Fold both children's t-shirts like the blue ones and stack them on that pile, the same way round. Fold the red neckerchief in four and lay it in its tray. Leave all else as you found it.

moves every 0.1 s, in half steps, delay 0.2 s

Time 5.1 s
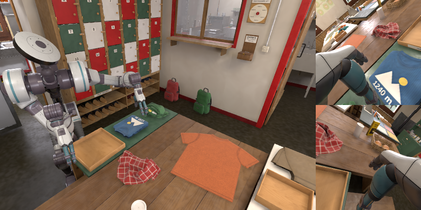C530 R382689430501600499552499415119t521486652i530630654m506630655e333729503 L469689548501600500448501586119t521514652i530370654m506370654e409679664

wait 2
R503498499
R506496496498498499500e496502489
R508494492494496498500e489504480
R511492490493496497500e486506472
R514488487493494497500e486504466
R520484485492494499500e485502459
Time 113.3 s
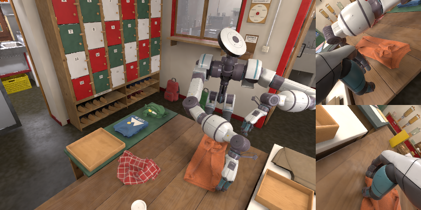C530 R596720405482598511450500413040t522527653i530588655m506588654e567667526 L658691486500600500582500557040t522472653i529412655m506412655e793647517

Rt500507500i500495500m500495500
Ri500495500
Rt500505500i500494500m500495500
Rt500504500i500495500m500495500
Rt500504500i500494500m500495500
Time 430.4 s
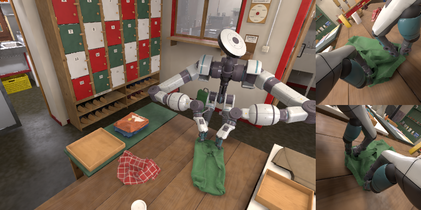C530 R587721500500600496514496401002t522545654i530566656m506569655e500683608 L615721483498600497565503576004t522456654i530433656m506431655e746649483

Rt501514496i499489496m500496498 Lt500491498i500506498m500502498
R500504500t501517495i499488496m501495498 L500504500t501487497i500509497m501502498
Lt501484495i499511496m501504497
R498506499 L501506498
hold
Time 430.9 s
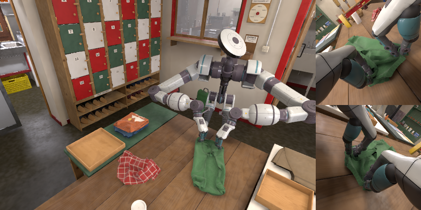C530 R587721500500600497514497401000t522546654i530565656m506567654e500683607 L615721483498600497565503576001t522455654i530434655m506433655e745649483

Lm500504498
hold
hold
hold
hold
hold
hold
L501506498
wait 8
R499502502 L502500501
R499494506 L503494503
R502482512 L505482509
R503472519 L508470517
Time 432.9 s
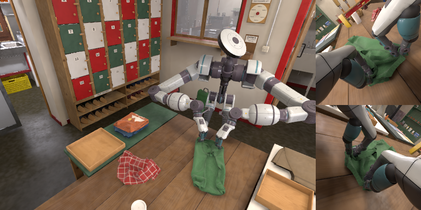C530 R587721500500600497514497401000t522546654i530565656m506566654e500683608 L615721484498600497565503576000t522454654i530434655m506433654e746649483

R504466526 L511466524
R506466531m500496499 L513468532
R508470536 L515472537e506484501
R511476540 L516476539e504484500
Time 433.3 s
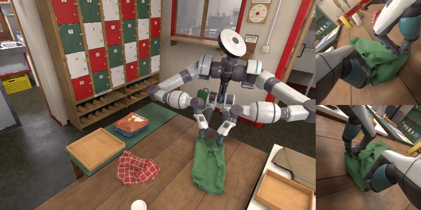C530 R587717503500600497514497401000t522546654i530565656m506566654e499681609 L616717486498600497565503576000t522454654i529434655m506433654e747647483

R512480542 L513480540
R511486540 L512486538
R510492528 L510492528
R505496518 L507498518
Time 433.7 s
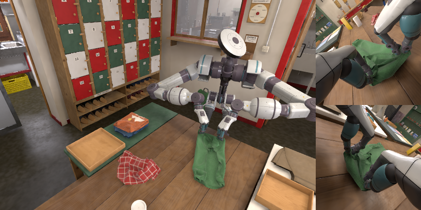C530 R590711512500600496514496401000t522547654i530565656m506565654e497679612 L619711495498600497565503576000t522454654i529434655m506433654e748645483

R503498508
L499500502
hold
hold
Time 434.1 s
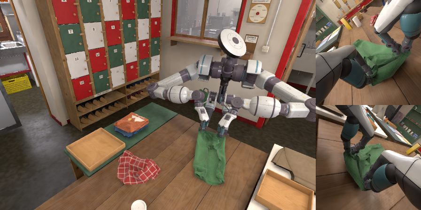C530 R591709516500600497514496401000t522547654i530565656m506564654e496678614 L621710499498600497565503576000t522454654i529434655m506433654e749645483

hold
hold
R500496500 L500494500
R500490500503500499500 L500488500503500499500
R500478496505500498500 L499478497504500500500
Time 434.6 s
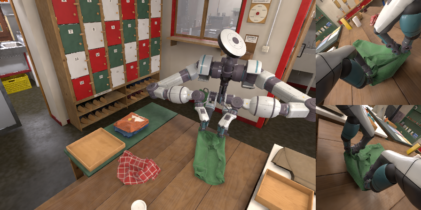C530 R591709516500600497514497401000t522547654i530565656m506564654e496678613 L621710499498600498565503576000t522454654i529434655m506433654e748645483

R498468490507500499500e496480474 L499468493505500498500e501472498
R495460482507500499500e496476468 L497460486508500497500e500464496
R493456475508500497500e499476462 L494456478510500498500e502464496
R490456467511500496500 L491456470510500498500
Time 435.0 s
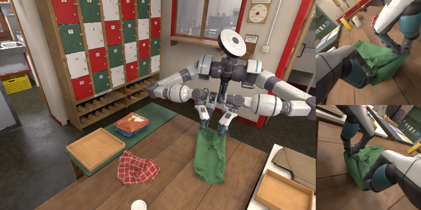C530 R591705515501600500514500401000t522547654i530565656m506564654e496676610 L621706499499600500565501576000t522454654i529434655m506433654e749642483

R487456460510500498500 L489456465510500498500
R485460450510500498500 L488458458510500498500
R483462443510500498500 L486462452510500498500
R481464437510500498500 L484464447508500497500e493474495
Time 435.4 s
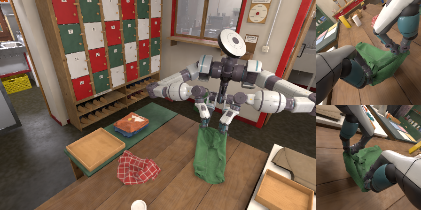C530 R589695508504600507514506401000t522547654i530565656m506564654e496672602 L619695492501600508565493576000t522454654i529434655m506433654e749635482

R479470432508500497500 L483468443508500497500e487476494
R477474427508502497500 L481472437510500498500e487482494
R477478422508502497500 L480478435510500498500e483488493
R476482418507500499500 L480482430508500497500e480490491
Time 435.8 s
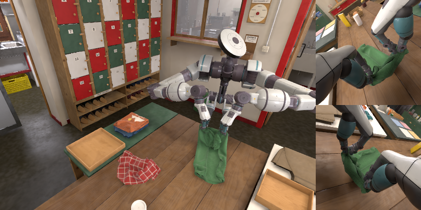C530 R585689496505599513515512402000t521547654i530565656m506564654e499668591 L616688483503599513565488575000t522454654i529434655m506433654e747630481

R475488415507500499500 L479486428508500497500e472494490
R474490413507500499500 L478488425509498499500e473496491
R473496412510500498500 L478494425509498499500
R473500412508500497500 L478500425507500499500
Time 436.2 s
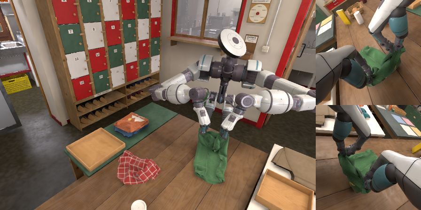C530 R580684477508598520514519403000t521547654i530565656m506564654e503666579 L611684466506598521565480574000t522454654i529434655m506433654e742628480

R473504412507500499500i499487496 L479504423508500497500
R474510413507500499500 L478510425508500497500e459504489
R474516415507500499500 L479512428507500499500e455504489
R475520417505502498500t501517495 L480518430507500499500e456508490
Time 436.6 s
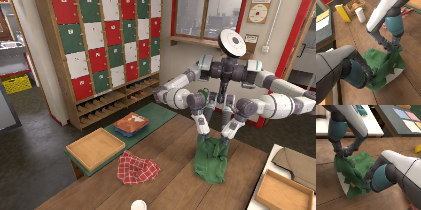C530 R574684459510596528515526405000t521546654i530564655m506564654e511663565 L607684451508596528564474572000t522454654i529434655m506433654e734629477

R478524421505502498500 L481522433507500499500
R478530425507500499500e544486447 L481528437508500497500
R478530430507500499500e546480448 L482530440508498497500
R479536437507500499500 L482534446507498499500
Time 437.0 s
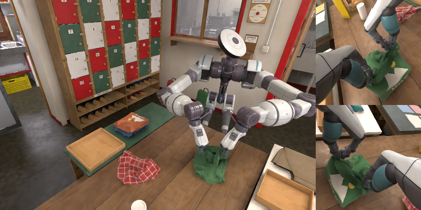C530 R569689442512593534516532407000t521546654i530564655m506564654e520661553 L602688436509593534564468570000t522454654i529434655m506433654e724631475

R481540442506500501500 L485538450505500498500
R485542448506500501500 L488540458507500499500
R487544455507500499500 L490542463508500497500
R489546465507500499500 L491546470508500497500
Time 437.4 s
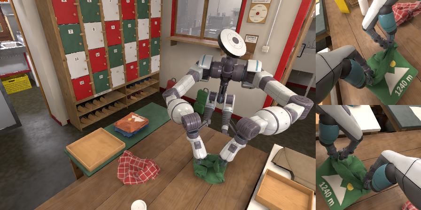C530 R565696429514590540516538409000t521546654i530564655m506564654e531657542 L599695425511591540563462568000t522454654i529434655m506434654e713635473

R490548472506500501500 L491546475507500499500
R493546480504500500500 L495542482505500498500e470514500
R497538488504500500500 L498538490505500498500
R498526495504500500500 L500526496
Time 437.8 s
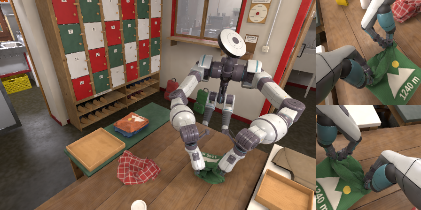C530 R563705422515588546517543412000t520546654i530564655m506564654e543656533 L597705419512588546562457565000t522454654i529434655m506434654e704640473

R499514497 L501516498
L500506500500500500500
R500504500
L497498501
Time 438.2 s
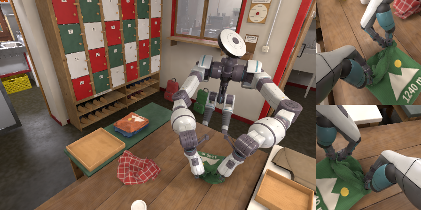C530 R563710421516586548518546413000t520546654i530564655m506564654e548656530 L597710418513587548562455565000t522454654i529434655m506434654e700643474

hold
L500500500
Rt502516495i499489496 Lt501486496m500503499
Rt502507497i499498499m500505500 Lt500494498i500502499m500497500
Rt501493498i500513501m499515500 Lt500508499i500487500m500486500
R500500500497500501500t501484499i500523501m500516500 L499502497497500501500t500516499i500481499m500481500
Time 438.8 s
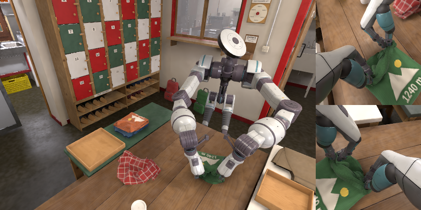C530 R563711421516586548517545413000t520546654i530564655m506564654e548656530 L597710419513587548562455564000t522454654i529434655m506434654e700643474

R499502497496500500500t501482499i500524499m500516500 L499502497496500500500t500518500i500482499m500483500
R499502497496500500500t500487500i500515498m500511500 L499504497496500500500i500488499m500491500
R501502498495500502500t500495500i500505499 L499502497495500502500t500505500i500496500m500497500
R499502497495500502500m500503501 L501504498495500502500t500501500
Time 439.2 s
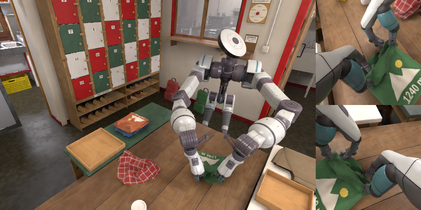C530 R563711421515587547517544412027t521534653i530582656m506580654e547657531 L597710418513587547562456565030t522467653i529417654m506416654e701643474

R499502497495500502500 L501504498495500502500
R499502497493500501500 L499504497495500502500
L499504497495500502500
R499502497496500500500 L499502497496500500500
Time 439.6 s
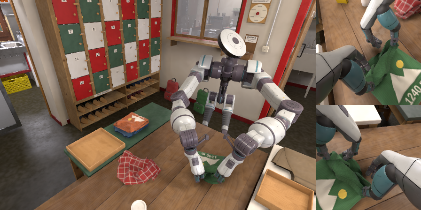C530 R562711420514589543517541410038t521529653i530587655m506587655e545658532 L597711417512589544562459567038t522471653i529413654m506413654e702643474

R499502497496500500500 L501502498496500500500
R501502498497500501500 L501502498
R500502500 L500502500497500501500
Re497492503
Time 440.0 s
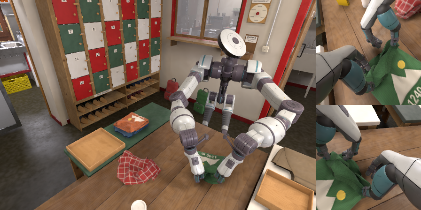C530 R562712419514591540516538409038t521529653i530587655m506587655e543660534 L597711417511591540563462568038t522471653i529413654m506413654e703643474

hold
hold
L500502500
hold
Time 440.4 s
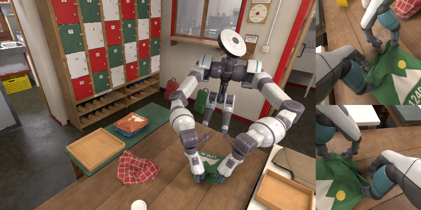C530 R562712419513591540516538409038t521529653i530587655m506587655e543659534 L597712417511591539563463569038t522471653i529413654m506413654e704643474

hold
hold
L500500500
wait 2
R501492498496500500500 L501494498497500501500
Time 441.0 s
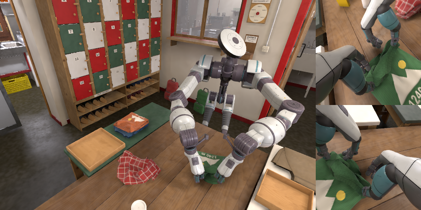C530 R562712419513591540516538409038t521529653i530587655m506587655e543659534 L597712417511591539563463569038t522471653i529413654m506413654e704643474

R499484497492500503500 L499484497493500501500
R498474499487502505500 L499472497488500503500
R499468502481504505500 L500468500482498505500
R500476511480510502500 L504476506481490509500
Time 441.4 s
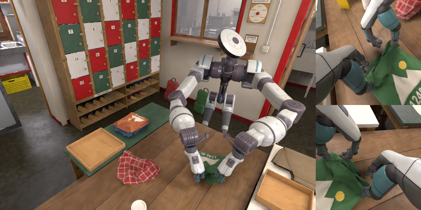C530 R562710419512592536516534407038t521529653i530587655m506587655e541659535 L596710416510593536563466570038t522471653i529413654m506413654e705642474

R505486519480514500500 L505486513484484513500
R505496513487512499500 L504496511490488509500e536492502
hold
R501500498
